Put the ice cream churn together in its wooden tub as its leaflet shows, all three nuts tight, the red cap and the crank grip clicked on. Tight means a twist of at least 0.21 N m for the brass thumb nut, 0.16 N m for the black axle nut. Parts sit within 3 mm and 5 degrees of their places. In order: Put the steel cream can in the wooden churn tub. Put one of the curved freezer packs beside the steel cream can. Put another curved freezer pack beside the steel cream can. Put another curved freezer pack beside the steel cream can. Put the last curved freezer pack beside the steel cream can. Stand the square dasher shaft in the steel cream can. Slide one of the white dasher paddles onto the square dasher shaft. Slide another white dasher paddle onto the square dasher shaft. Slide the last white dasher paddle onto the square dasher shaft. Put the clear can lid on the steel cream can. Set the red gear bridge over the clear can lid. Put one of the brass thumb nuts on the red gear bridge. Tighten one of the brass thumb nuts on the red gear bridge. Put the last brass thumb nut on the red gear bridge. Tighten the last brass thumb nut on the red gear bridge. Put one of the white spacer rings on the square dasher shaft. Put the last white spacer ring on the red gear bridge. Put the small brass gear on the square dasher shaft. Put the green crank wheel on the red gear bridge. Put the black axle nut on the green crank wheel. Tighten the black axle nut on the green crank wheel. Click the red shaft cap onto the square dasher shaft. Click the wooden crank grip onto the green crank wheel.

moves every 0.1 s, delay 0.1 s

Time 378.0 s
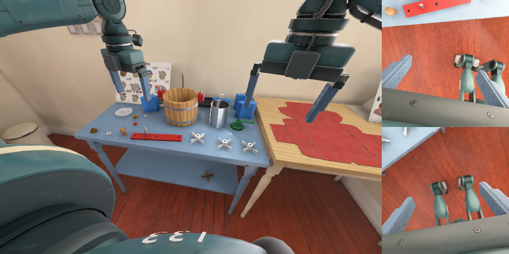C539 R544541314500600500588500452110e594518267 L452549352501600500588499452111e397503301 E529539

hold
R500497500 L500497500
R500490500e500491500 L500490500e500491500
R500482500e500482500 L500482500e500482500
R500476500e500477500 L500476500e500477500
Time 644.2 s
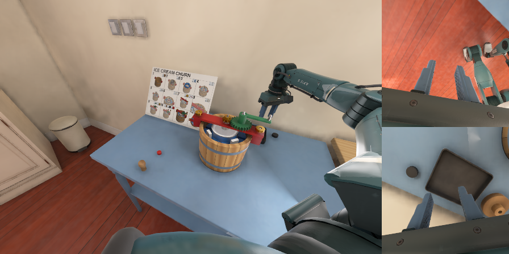C539 R591599387501600499406500465044e601541313 L387561279500600500600500494035e368525208 E477539

R541535500501457500500
R536531500501462500500
R529525501501468500500
R519517501501478500500
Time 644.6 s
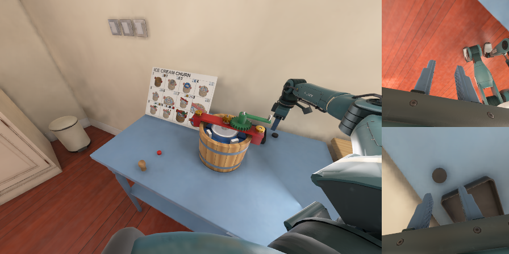C539 R608613387500600500441500419044e601546313 L387561279500600500600500494035e368525208 E477539

R512510500501486500500
R506505500500493500500
hold
hold
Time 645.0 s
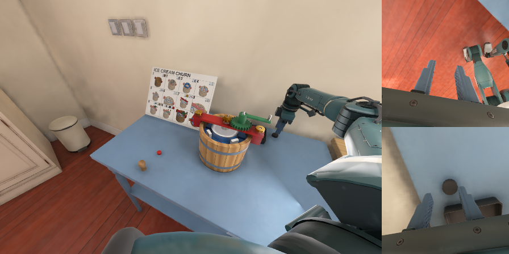C539 R612617387500600500457500410044e600548314 L387561279500600500600500494035e368525209 E477539

hold
R499501499
R498503498
R498506496
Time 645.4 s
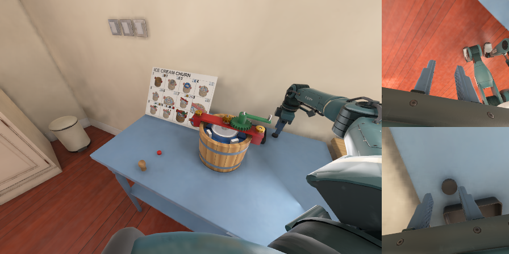C539 R612618387500600500457500410044e600548314 L387561279500600500600500494035e368525208 E477539

R498509495
R499514496
R499518499
R499515500
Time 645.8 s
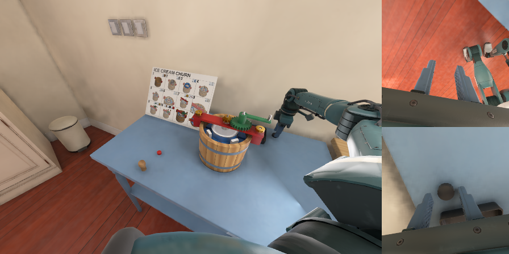C539 R612622385500600500457500410044e601549313 L387561279500600500600500494035e368525209 E477539

R500508500501500500474
R500503500
hold
hold
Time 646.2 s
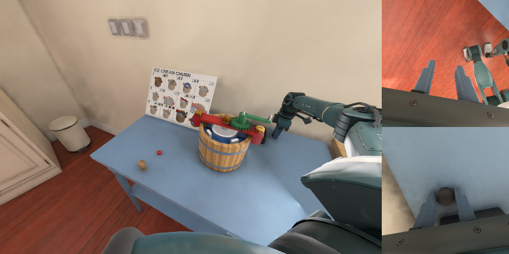C539 R611626386500600501457501410030e601551313 L387561279500600500600500494035e368525209 E477539

R500500500
hold
R500499500
R499493499500499500500
R497484498500496500500
R491471495500490500500
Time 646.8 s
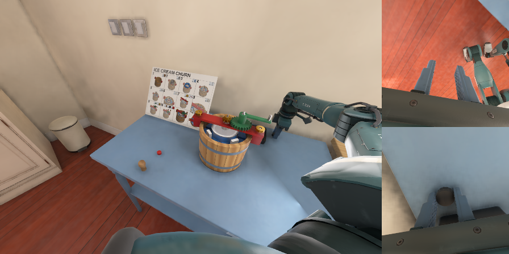C539 R611625385500600501457501409029e601550313 L387561279500600500600500494035e368525208 E477539

R484461490499482500500
R475456485499473500500
R467456481500465500500
R461457478500460500500
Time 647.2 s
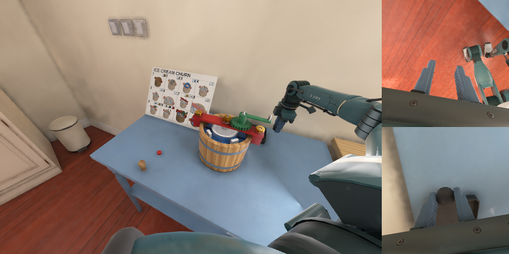C539 R605610382500600500482500402029e608545307 L387561279500600500600500494035e368525209 E477539

R458458476499457500500
R457459476499456500500
R457459476499456500500e502491497 Le500500499
R457458476499455500500e499490501
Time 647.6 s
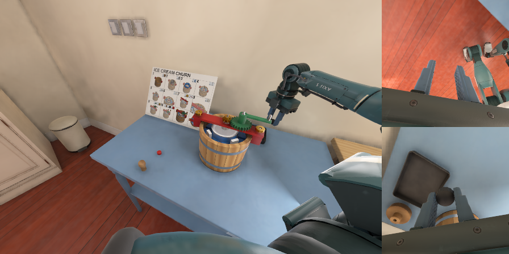C539 R587591372500600501541501409029e613541301 L387561279500600500600500494035e368525209 E477539

R457458476499455500500
R456459476499456500500
R456459476499456500500
R456461476499456500500
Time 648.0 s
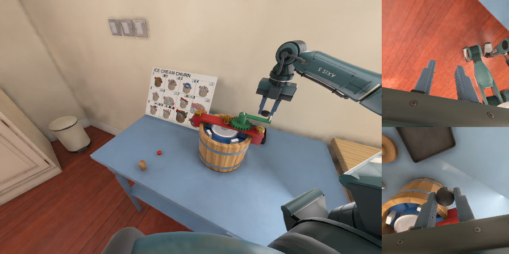C539 R569574362501600501588500452029e611538302 L387561279500600500600500494035e368525208 E477539

R456464476499457500500
R460470478499463500500
R467478482499470500500
R477486488499480500500e490491509
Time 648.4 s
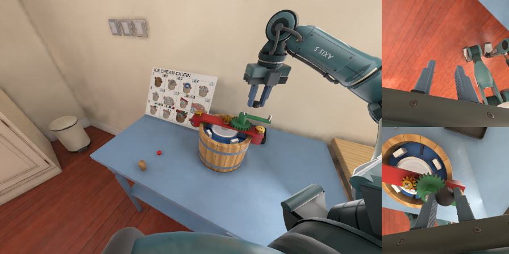C539 R551558352501600501599499511029e605534309 L387561279500600500600500494035e368525208 E477539

R485492492499488501500
R493497496500494501500
R498500499
hold
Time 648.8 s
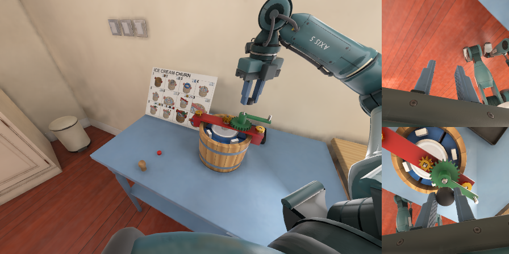C539 R544554348500600500595500532029e602531312 L387561279500600500600500494035e368525208 E477539

hold
R499503501
R499506502
R499511504
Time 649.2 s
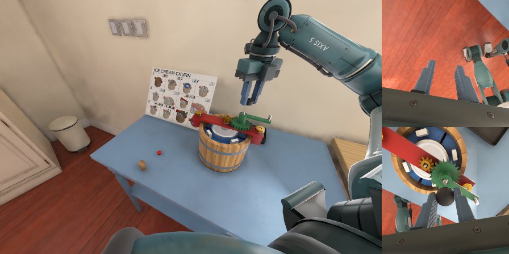C539 R544555349500600500595500532029e602531312 L387561279500600500600500494035e368525208 E477539

R500514505
R500513504
R500510502
R499509500
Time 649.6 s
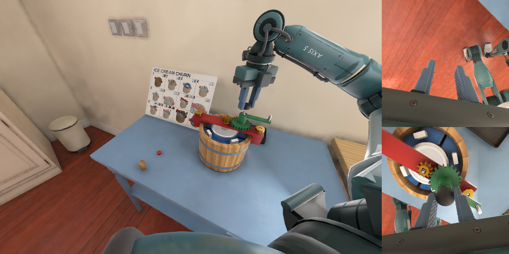C539 R544560350500600500595500532029e603533312 L387561279500600500600500494035e368525208 E477539

R500509500
R500507500
R500505500
hold
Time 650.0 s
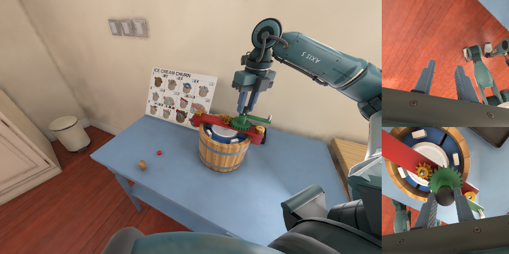C539 R544564350500600500595500532029e603534311 L387561279500600500600500494035e368525208 E477539

hold
R500502501500515500500
R500502501500531500500
R501502501500545500500
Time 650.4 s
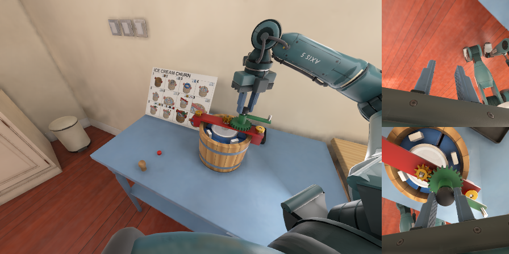C539 R544564350500600500598500518029e603534311 L387561279500600500600500494035e368525209 E477539

R501502501500553500500
R501502501500558500500e500496499
R501502501500560500500
R501502501500560500500
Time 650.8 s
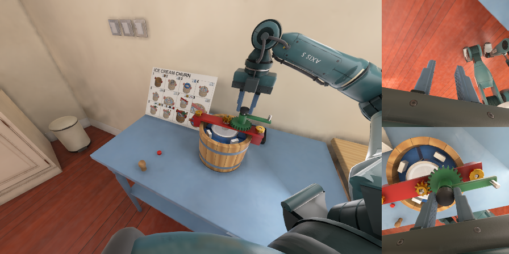C539 R544564350500600500583500444029e604534311 L387561279500600500600500494035e368525209 E477539

R501502501500559500500
R501502500500559500500
R501502500499560500500
R501502500499560500500e500496499
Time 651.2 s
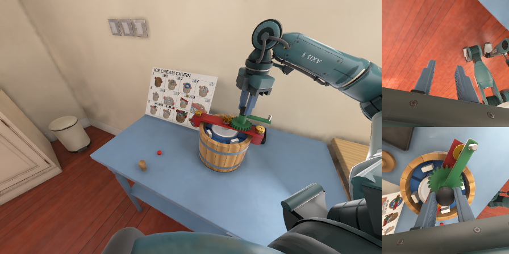C539 R544564350500600501512501401029e604533311 L387561279500600500600500494035e368525208 E477539

R501502500500559500500
R501502500500559500500
R501502500499560500500
R500502500499560500500
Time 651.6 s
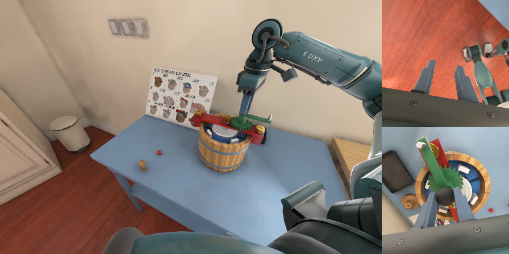C539 R544564350500600501432501427029e604532310 L387561279500600500600500494035e368524209 E477539

R500502500499559500500
R500502500499559500500
R500502500499559500500e501498499
R500502500500559500500
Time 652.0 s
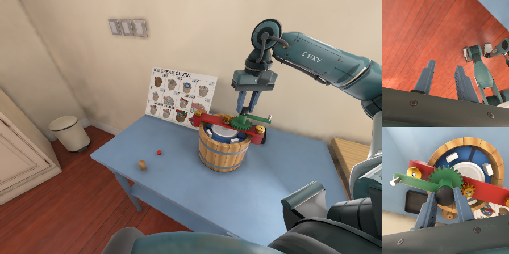C539 R544564350500600501400500504029e604532311 L387561279500600500600500494035e368524209 E477539

R500502500500560500500
R500502500499560500500
R500502500499559500500e500496499
R500502500500559500500
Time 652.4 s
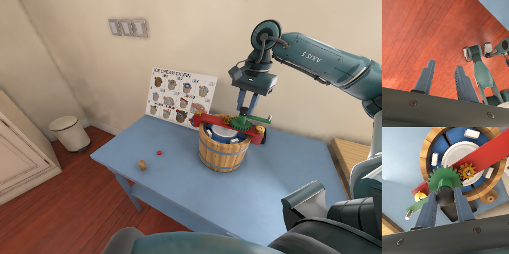C539 R544564350501600501438500579029e604532310 L387561279500600500600500494035e368525209 E477539

R500502500500558500500
R500502501499550500500
R500502501500539500500
R500502501500522500500
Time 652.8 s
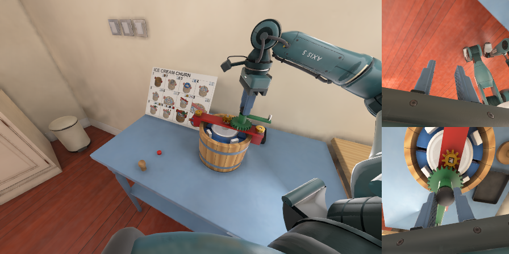C539 R544564350501600500510500599029e604531310 L387561279500600500600500494035e368524209 E477539

hold
R500502501500502500500
hold
hold
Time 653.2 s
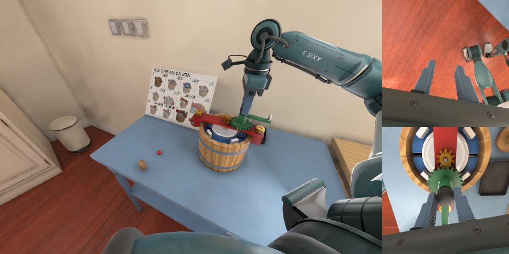C539 R544564350501600500523500597029e604531310 L387561279500600500600500494035e368524209 E477539

R500500500
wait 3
R500500501500500500515
R500500501500500500508
hold
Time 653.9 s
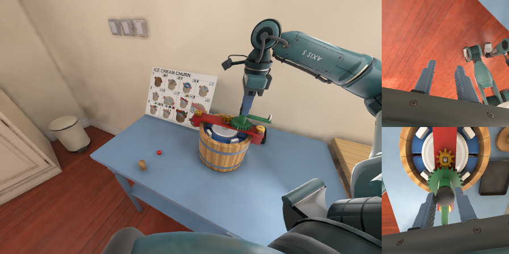C539 R544564350501600500523500597038e604531310 L387561279500600500600500494035e368524208 E477539

hold
R500500500500499500500
R500501500500488500500
R499502500500474500500
R500501499500459500500
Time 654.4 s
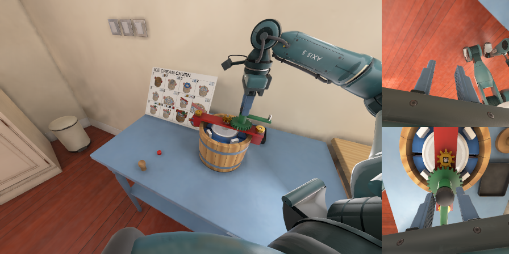C539 R544564350501600500516500599037e604531310 L387561279500600500600500494035e368524208 E477539

R500500499500448500500
R500500500500443500500
R500500500500442500500
R500500500500441500500e501499499
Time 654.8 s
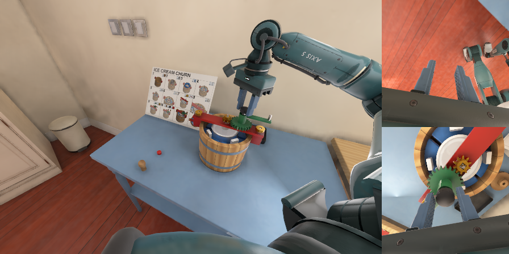C539 R544564350501600500449500586037e604532310 L387561279500600500600500494035e368524208 E477539

R500500499500441500500
R500500499500441500500
R501501500500441500500
R501500500500441500500
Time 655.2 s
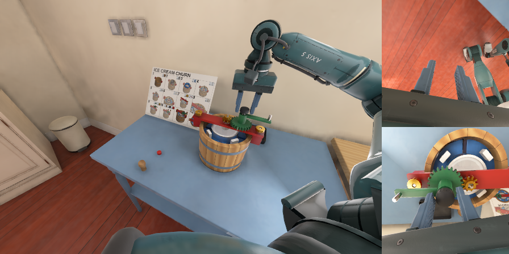C539 R544564350501600501401501516037e604532310 L387561279500600500600500494035e368524208 E477539

R500500500500441500500e501499499
R500500500500441500500
R500500500500442500500
R501500500500442500500
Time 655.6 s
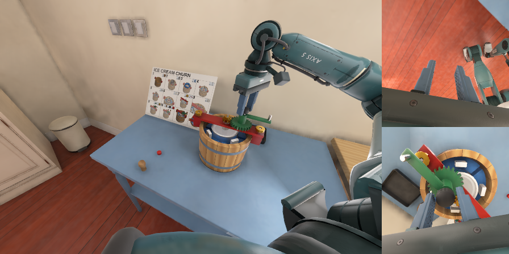C539 R544564350501600501424501435037e604533310 L387561279500600500600500494035e368524208 E477539

R500500501500441500500
R500500501500441500500
R500500500500441500500e500500500
R500500500500441500500
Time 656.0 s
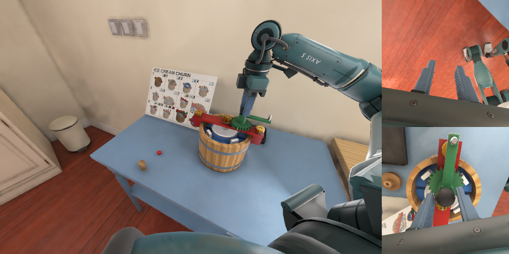C539 R544564350500600501499501400037e604534311 L387561279500600500600500494035e368525208 E477539

R500500500500441500500
R500500501499441500500
R500500501499441500500e500499500
R500500500500442500500
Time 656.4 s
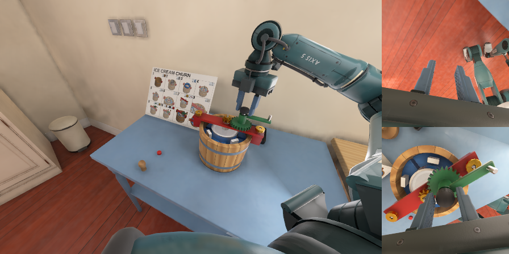C539 R544564350500600500576500435037e603534311 L387561279500600500600500494035e368525208 E477539

R500500500500442500500
R500500500500441500500
R499500500500441500500
R499500500500449500500
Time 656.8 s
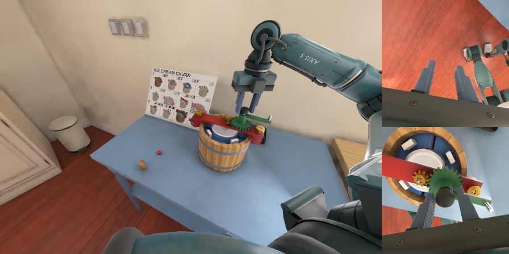C539 R544564350501600500599500515037e603534311 L387561279500600500600500494035e368525208 E477539

R500500500500459500481e499497500
R500500500500475500500
hold
hold
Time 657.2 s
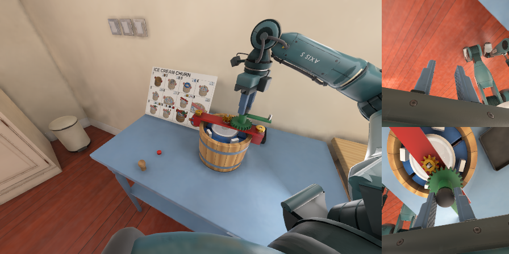C539 R544564350501600500573500569029e603534311 L387560279500600500600500494035e368524209 E477539

hold
R501500500500512500500
R501500500500526500500
R501500500500541500500
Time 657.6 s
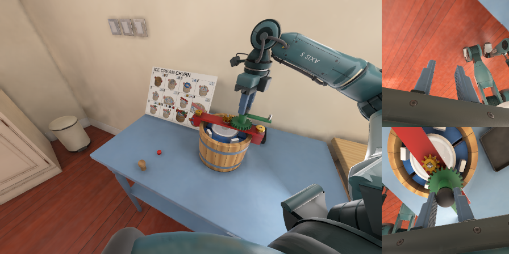C539 R544564350501600500576500565029e603534311 L387560279500600500600500494035e368524209 E477539

R501500500500552500500
R501500500500558500500
R501500500500559500500
R501500500500559500500e501498499
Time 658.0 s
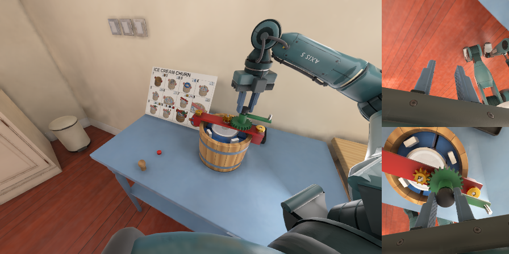C539 R544564350500600500600500500029e603534311 L387560279500600500600500494035e368524209 E477539

R500500500500559500500
R500500500500559500500
R500500500500559500500
R500500500500559500500e500496499
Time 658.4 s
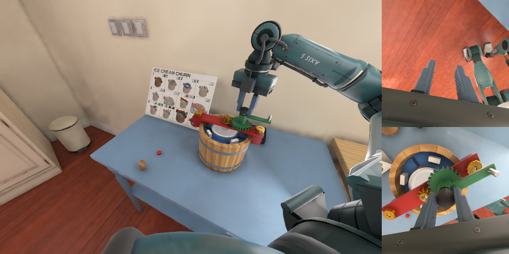C539 R544564350500600500565500424029e604534311 L387561279500600500600500494035e368525208 E477539

R500500500500559500500
R500500500500559500500
R500500500500559500500
R500500500500559500500
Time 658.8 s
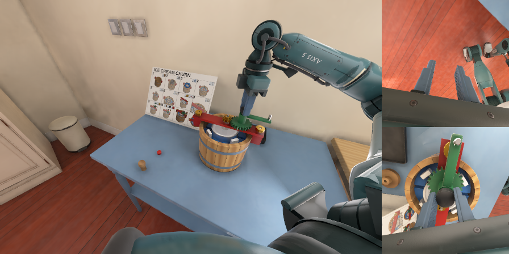C539 R544564350500600501484501401029e604533310 L387560279500600500600500494035e368524209 E477539

R500500500500559500500
R500500501500559500500e499495500
R500500501500559500500
R500500501500559500500
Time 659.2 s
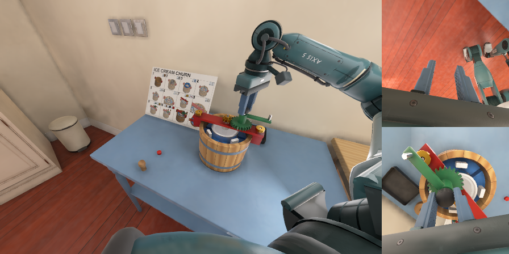C539 R544564350500600501414501449029e604533310 L387560279500600500600500494035e368524209 E477539

R500500501500559500500
R500500501500559500500
R500500501500559500500
R500500501500559500500
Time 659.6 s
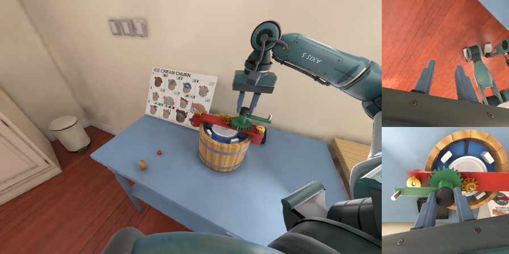C539 R544564350501600501405500532029e604532310 L387561279500600500600500494035e368524209 E477539

R500500501500559500500e500495499
R500500501500559500500
R500500501500558500500
R501500501500551500500
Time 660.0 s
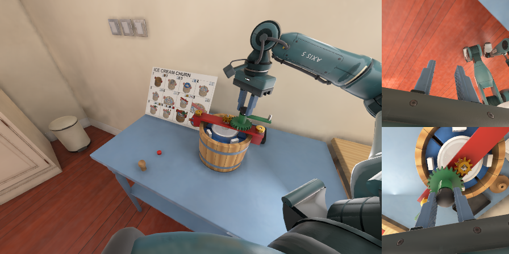C539 R544564350501600500463500593029e604531310 L387561279500600500600500494035e368524209 E477539

R501500501500541500500
R501500501500525500500
R501500501500510500500
hold
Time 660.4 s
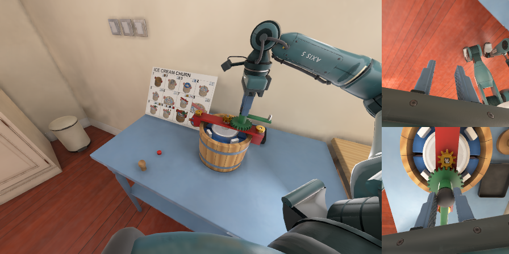C539 R544564350501600500522500598029e604531310 L387560279500600500600500494035e368524209 E477539

hold
R501500501500500500515
R501500501500500500508
hold
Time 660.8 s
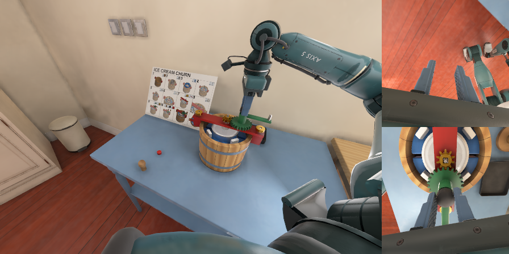C539 R544564350501600500524500597030e604531310 L387560279500600500600500494035e368524209 E477539

hold
R499500499500494500500
R500500499500481500500
R500500500500466500500
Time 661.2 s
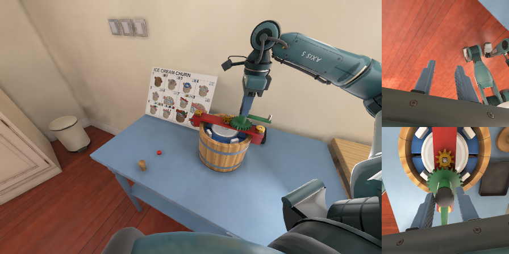C539 R544564350501600500521500598037e604531310 L387560279500600500600500494035e368524208 E477539

R500500500500453500500
R500500500500445500500e501499499
R500500499500442500500
R500500499500441500500
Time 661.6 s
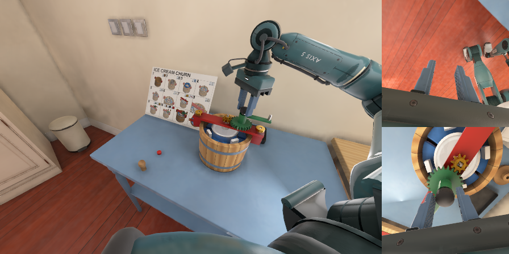C539 R544564350501600500459500591037e604532310 L387560279500600500600500494035e368524208 E477539

R500500500500441500500
R500500500500441500500
R500500500500441500500
R500500500500441501500e501500499
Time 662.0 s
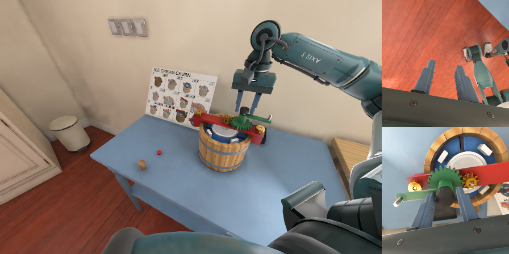C539 R544564350501600500404501527037e604532310 L387560279500600500600500494035e368524208 E477539

R501500500500441501500
R501500500500441500500
R500500500500441500500
R500500500500441500500e501499499
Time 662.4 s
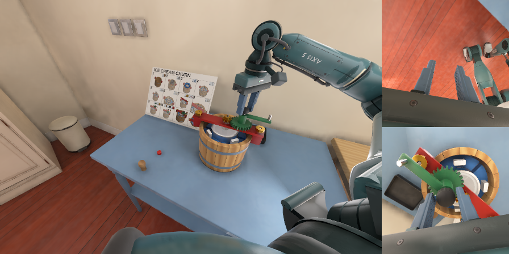C539 R544564350500600500417500444037e604533310 L387561279500600500600500494035e368524209 E477539

R500500500500442500500
R500500500500442500500
R500501501500441500500
R500500501500441501500
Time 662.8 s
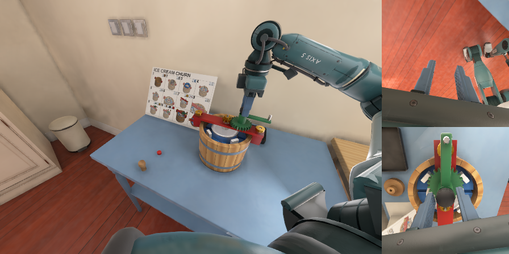C539 R544565350501600500488500401037e604533311 L387561279500600500600500494035e368524208 E477539

R500500500500441500500
R500500500500441500500e500499500
R500500500500441500500
R500500501500441500500
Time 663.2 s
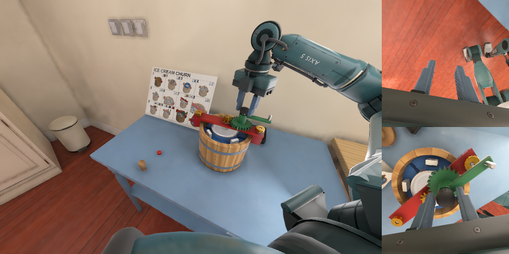C539 R544565350500600500568500427037e604534311 L387561279500600500600500494035e368524208 E477539

R500500500500441500500
R500500500500441500500
R500500500500441500500e499497500
R500500500500445500500
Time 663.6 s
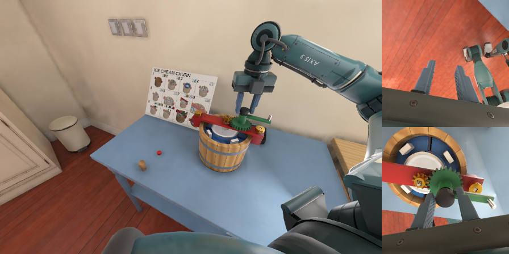C539 R544565350500600500600500505037e603535311 L387561279500600500600500494035e368525208 E477539

R499499500500454500500
R500500500500467500481
R500500500500483500500
hold
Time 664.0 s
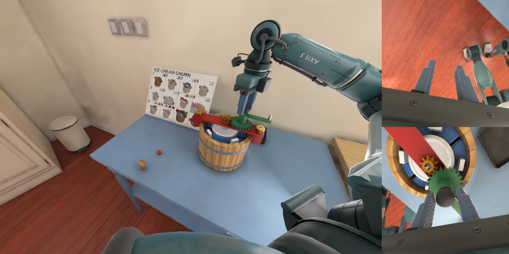C539 R544564350500600500575500566037e603534311 L387560279500600500600500494035e368524208 E477539

hold
hold
hold
hold
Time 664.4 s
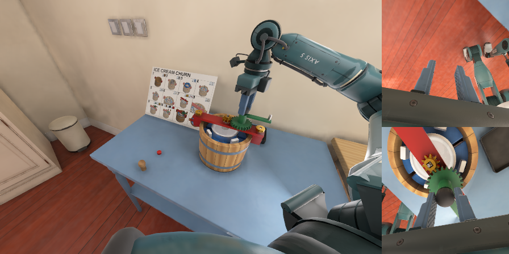C539 R544564350500600500572500570029e603534311 L387560279500600500600500494035e368524209 E477539

hold
R501500501500505500500
R501500501500519500500
R501500501500534500500
